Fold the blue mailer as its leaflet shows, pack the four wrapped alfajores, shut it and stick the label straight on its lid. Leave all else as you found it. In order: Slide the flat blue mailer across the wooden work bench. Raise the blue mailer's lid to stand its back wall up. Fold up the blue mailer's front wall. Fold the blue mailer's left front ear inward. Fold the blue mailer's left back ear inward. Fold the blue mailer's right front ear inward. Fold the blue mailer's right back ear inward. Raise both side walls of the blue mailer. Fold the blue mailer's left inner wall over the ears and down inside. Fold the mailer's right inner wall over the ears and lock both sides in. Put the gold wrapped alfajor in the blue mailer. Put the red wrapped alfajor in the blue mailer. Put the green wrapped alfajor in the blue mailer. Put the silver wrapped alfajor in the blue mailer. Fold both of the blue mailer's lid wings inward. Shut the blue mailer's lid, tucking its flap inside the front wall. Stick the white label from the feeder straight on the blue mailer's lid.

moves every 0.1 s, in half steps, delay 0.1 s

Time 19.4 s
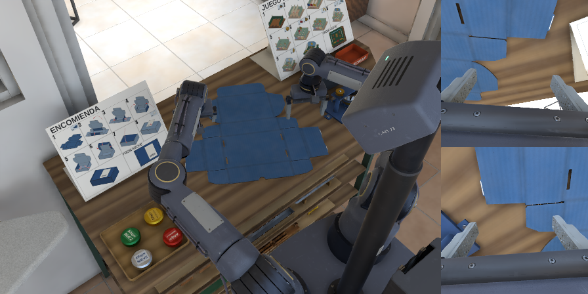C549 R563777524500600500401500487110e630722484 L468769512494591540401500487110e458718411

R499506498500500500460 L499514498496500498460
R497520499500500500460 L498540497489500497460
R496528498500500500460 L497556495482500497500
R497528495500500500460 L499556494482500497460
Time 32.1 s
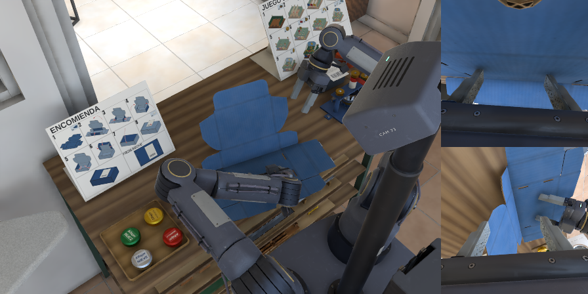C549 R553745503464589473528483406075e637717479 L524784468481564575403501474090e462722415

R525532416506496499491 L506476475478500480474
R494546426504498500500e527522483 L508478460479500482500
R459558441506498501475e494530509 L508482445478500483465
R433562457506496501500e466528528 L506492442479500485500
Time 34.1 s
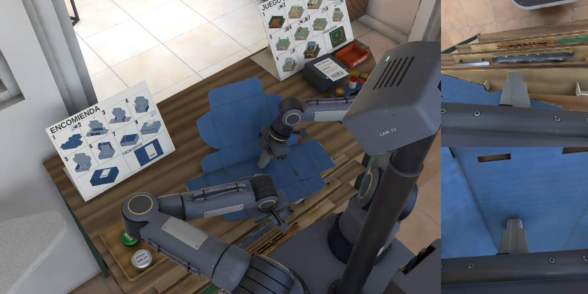C549 R522786475465592486536500407000e621733487 L528791431518595526410526465000e443730394

hold
L498498504
L495496510
L496490509501500497500
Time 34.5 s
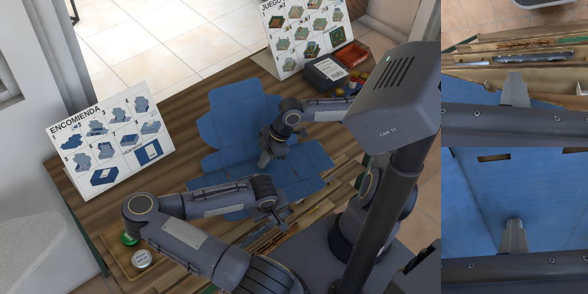C549 R522786475465592486536500407000e620733487 L528791432518595526410526465000e443730394

L499480506
L497468507504500495500
L496460512510498494500
L493450523518494496500e488488481
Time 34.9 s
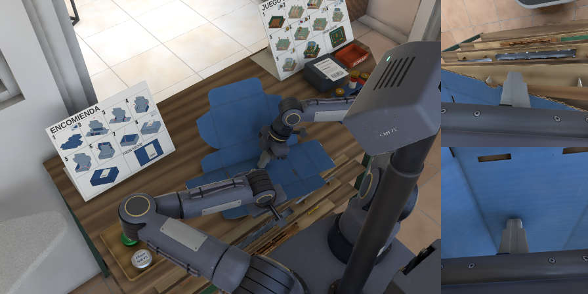C549 R522786476465592486536500407000e620733487 L527788433520594526411528465000e442728393

L489446535524492497500e491486482
L480454548528490496500e487492475
L474466554531490497500
L472480557533488496500
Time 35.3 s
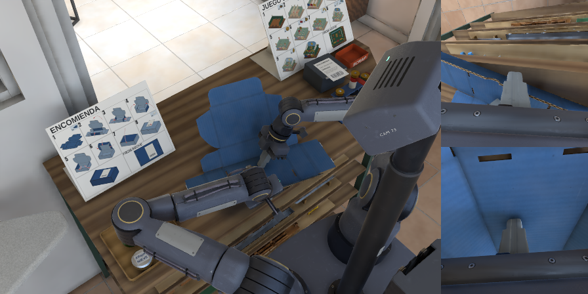C549 R522786476464592486536500407000e620732487 L524777441521587544414538466000e439725388

L477496557531486497500
L481508552524488497500
L484516546518492498500
L487518532
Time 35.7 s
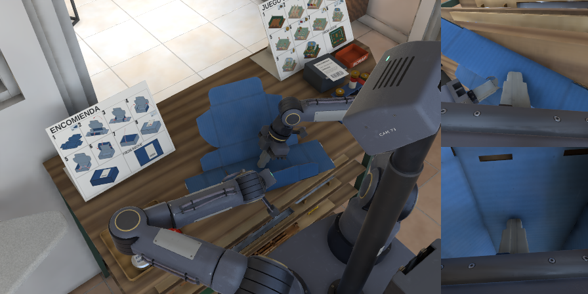C549 R521786476464592486536500407000e620732487 L519777452519577561418546467000e437730385

L492512517
L496502505
L500494496
L506486482498500501500
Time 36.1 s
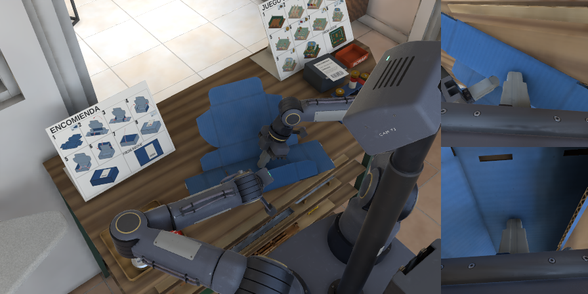C549 R521786476464592486536500407000e620732487 L518779455519575563418547468000e437733384

L510480470494502501500e502484503
L515482460487506501500
L515488456480510503500
L504494450476510503500
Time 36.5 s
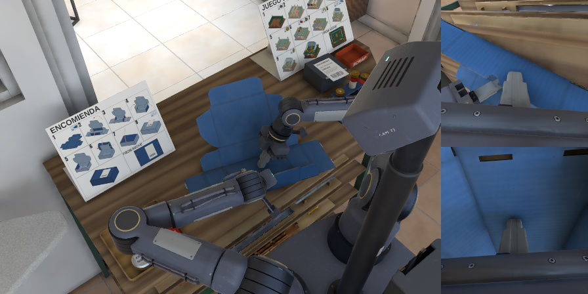C549 R521786476464592486536500407000e621733487 L521775448520580557417544467000e437729384

L491500447475510501500
L473504441477508500500
L458508439477508500500e474492436
L441512450477508500500e476500428
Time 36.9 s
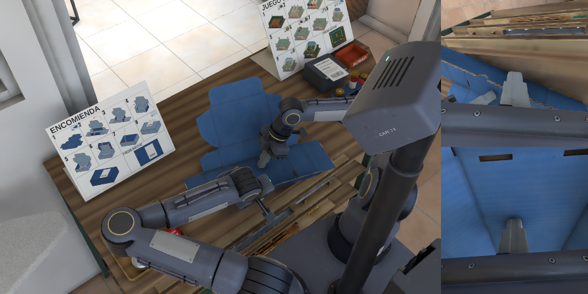C549 R521786476464592486536500407000e620733487 L517776436522589540414537465000e435722379

L430514463477508500500e479506428
L431514472477508500500
L440514479477508500500
L454510484477508500500
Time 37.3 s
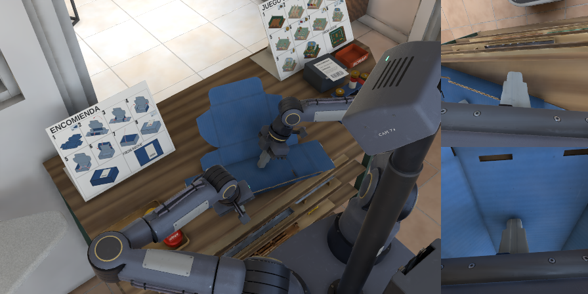C549 R521786476464592486536500407000e621732487 L503779429524594523412531465000e431723364

L467506488478506502500
L483502492487504501500
L495500496
hold
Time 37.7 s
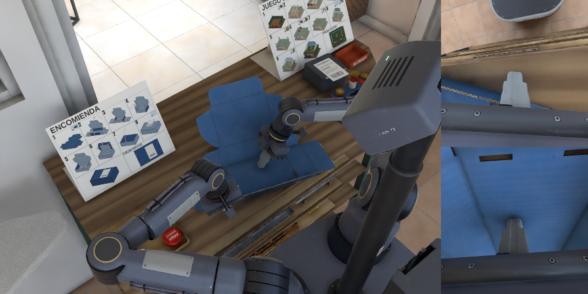C549 R521786476464592486536500407000e621732487 L497780427525596510410527465000e430722362

hold
L502500499
hold
L502500499
L503502501
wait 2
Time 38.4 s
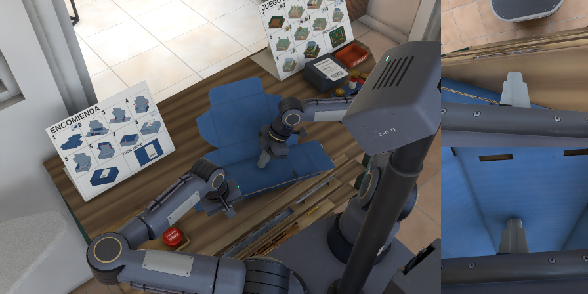C549 R521786476464592486536500407000e621732487 L497781427525596509410527465000e430722363

hold
L486496516500504500500e501506506
L472494534500506500500e501512513
L474488542e504504521
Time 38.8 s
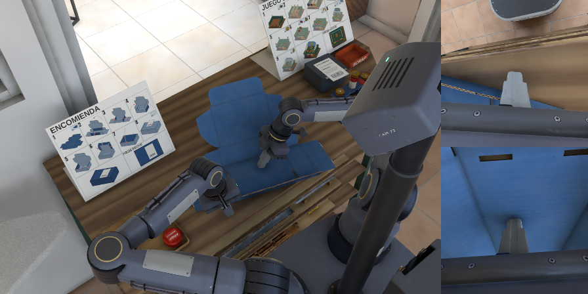C549 R521786476464592486536500407000e621733487 L495780429525596509410527466000e431722363

L484482546e508496532
L499480555
L514478564501500502500
L531486561
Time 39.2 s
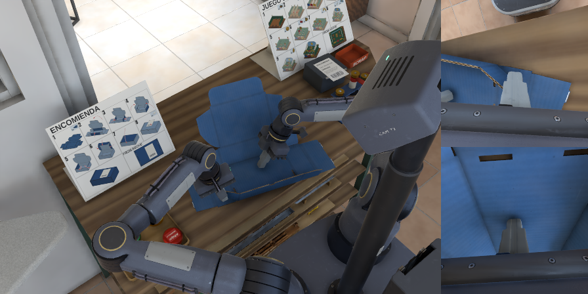C549 R521786476464592486536500407000e621732487 L492777441525596508409527467000e432722370

L541492555e528500567
L549500540e524510558
L554506523
L555510506
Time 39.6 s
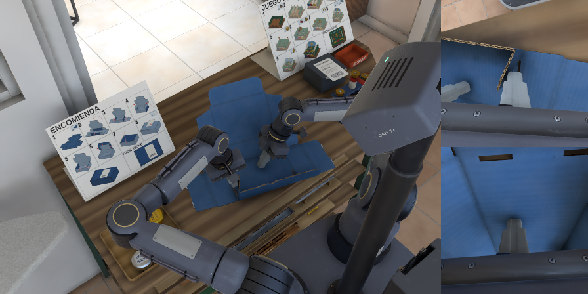C549 R521786476464592486536500407000e621733487 L501776451525597508409526467000e437722384

L550514493
L538512488
L520508490
L481494500
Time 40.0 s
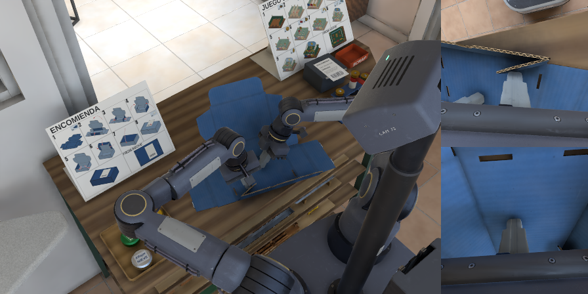C549 R521786476464592486536500407000e621732487 L511779451524597508409526467000e441722391

L449482508e487500475
L430480494e477500455
L428486479e473500446
L432488504502500499500e483502466
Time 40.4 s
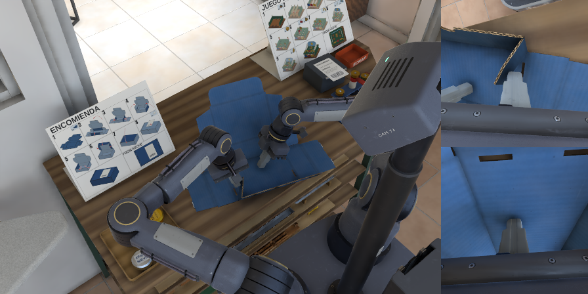C549 R521786476464592486536500407000e621733487 L502776451525597508409526467000e438721385

L440490540502500499500e499504498
L439490561502500499500e508508521
L436490571502500499500e511508526
L445490579504500500500e520502539
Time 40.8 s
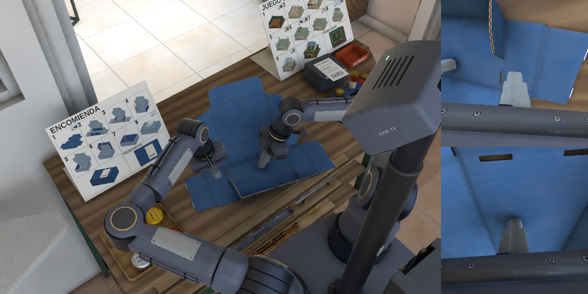C549 R521786476464592486536500407000e621732487 L485773459526596510410528468000e436722382

L455490587e530502556
L464492593502498499500e541504569
L471500589503498498500e543506565
L482524563e533518550
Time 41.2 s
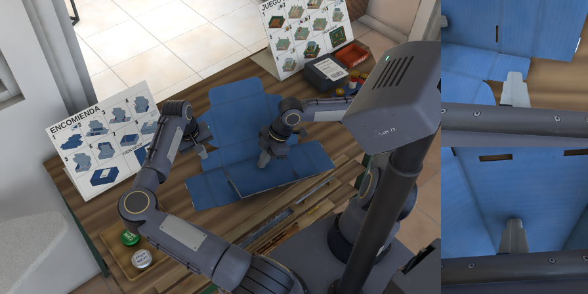C549 R521786476464592486536500407000e621732487 L476772479528595511410530468000e443723394

L492546533e518532524
L498548513504498500500
L501536497
L505514478506500499500
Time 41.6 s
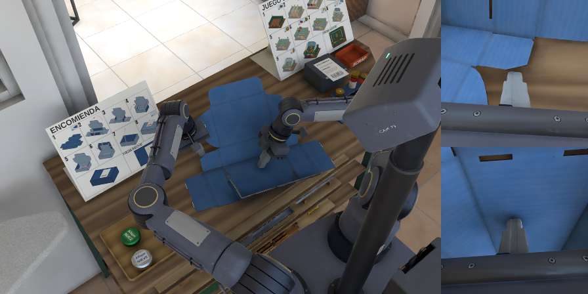C549 R521786476464592486536500407000e621732487 L474780486528595513411531468000e447728400

L510488463505500497500
L515476456498500501500
L524474459490502506500
L537474465490502506500
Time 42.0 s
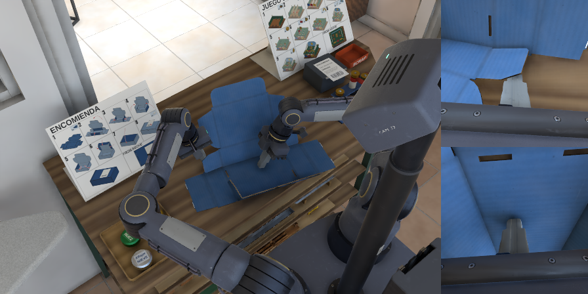C549 R522786476464592486536500407000e621732487 L476779478528595514410531468000e442728394

L550474471492502505500e506482506
L558480476e507488507
L564486486e509492511
L561496500e515498521
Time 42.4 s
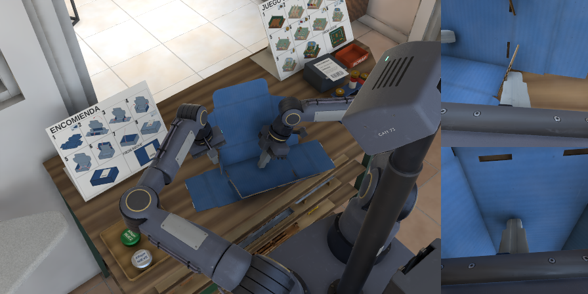C549 R522786476464592486536500407000e621733487 L487774473525597509409526467000e443723395

L554508516e524508535
L545516524
L536520524
L522520520
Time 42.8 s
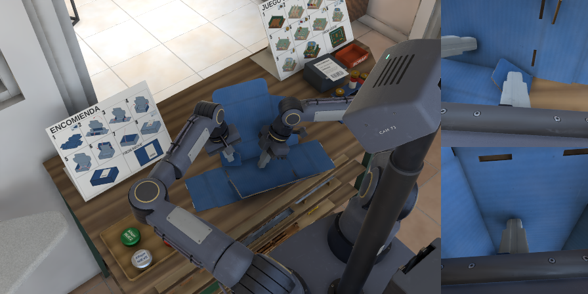C549 R522786476464592486536500407000e621732487 L498776476525597508409526467000e448723401

R504506495499504498500 L512512511
R516490495494520494500e508496497 L488492489
R531468497488540491500 L473474467
R544438499485548491500 L487480461
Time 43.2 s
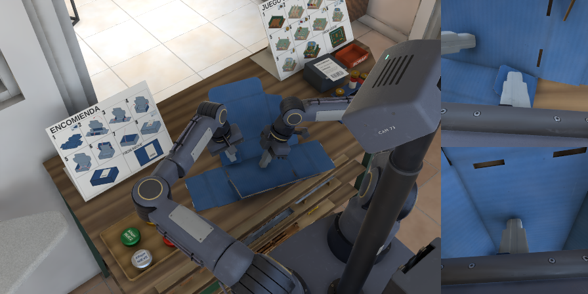C549 R524784476465593487527496404000e621732487 L498777477525597508409526467000e449724403

R556424498485550491500e546442479 L512498462
R567432487485550491500e559450470 L534514460
R574450471486550492500e566456462 L546518460e495514492
R581468457485550491500e571454451 L554522469501500497500
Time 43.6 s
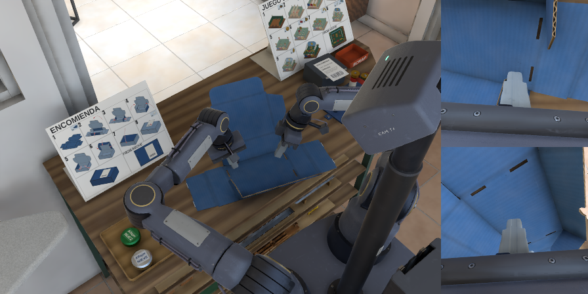C549 R536770474467594490488485402000e632721482 L502777469525597509409526467000e445723398

R582484447485550491500e571462444 L553524483
R582490442485550491500e571468437 L543520497
R581494440485548491500e570470431 L534514502
R580504443485548491500e568476424 L525510503
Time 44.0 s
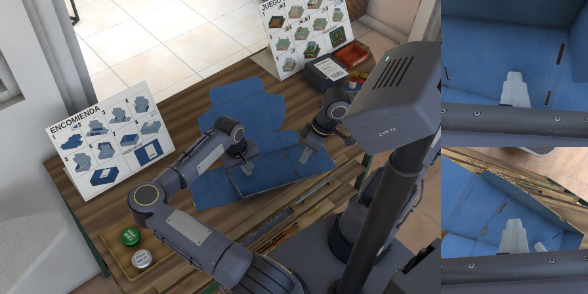C549 R552766465469595491456478413000e648712470 L511782466526596509410527467000e447726400

R571518451485548491500e559484428 L515508502502500499500
R547542469485550491500e534492456 L507512500
R522562486485550491500e506498491 L502516499
R505560497485550491500e490498514 L499516498
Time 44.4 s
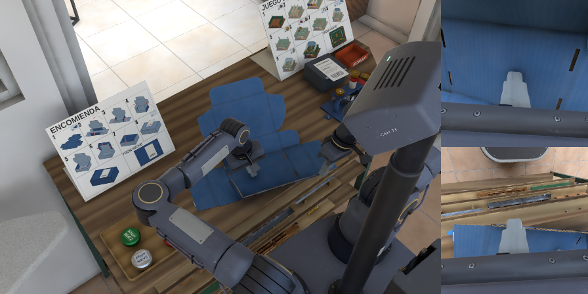C549 R567773455473596492423473442000e661708456 L515785467526596509410528468000e449728402

R500544500488546491500e484496519 L499510498
R499520498492528495500
R499506498
hold
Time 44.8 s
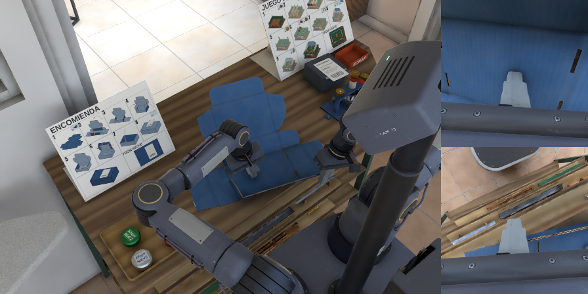C549 R568781455475596491409474468000e658708458 L515786467526596509410528468000e449729402

hold
R502498503502500499500
R503496512502502499500
R496486528500502500500
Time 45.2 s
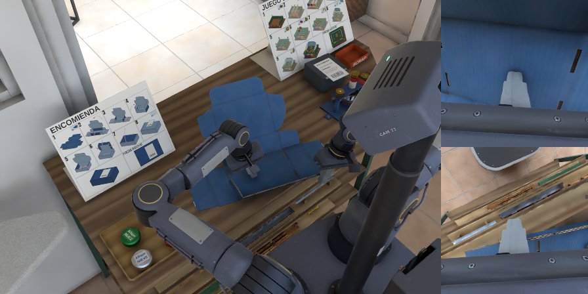C549 R568781456476597491409474468000e658707458 L515786467526596509410528468000e449729402

R483478541
R465476543e468500536
R449476539e453500550
R438484529e443502556
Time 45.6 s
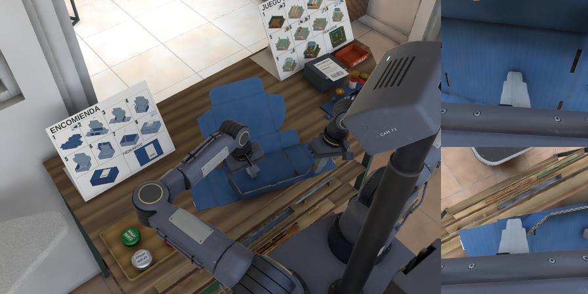C549 R563777465475597491409474468000e655707462 L515786467526596509410528468000e449729402

R433492518
R434500501 L500506496
R443506484
R453510470e448506534
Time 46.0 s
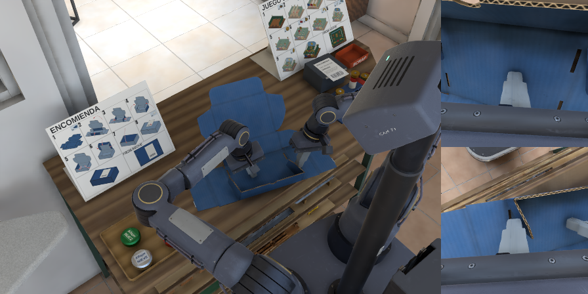C549 R549776467476597491409474468000e642707474 L515786467526596510410528468000e449729402

R463514464
R477512467
R489508479
R514494510
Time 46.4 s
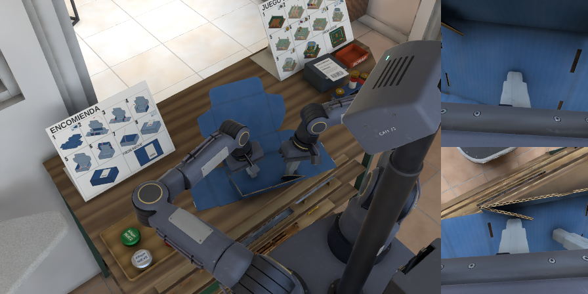C549 R542779461476597491409474468000e632707480 L515786467527596510410528468000e448728402

R535480537e547498473
R558478537e565496457
R567484529e568498451
R549488545e545506467
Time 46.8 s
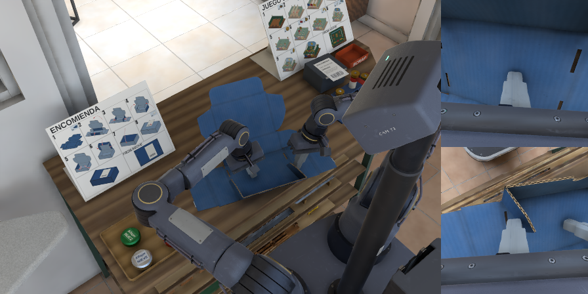C549 R549776467475596491409474469000e641706474 L515786467527596510410528468000e448729402

R523490571e520512490
R507492587e500516507
R504490597e491518515
R492490597e475516525
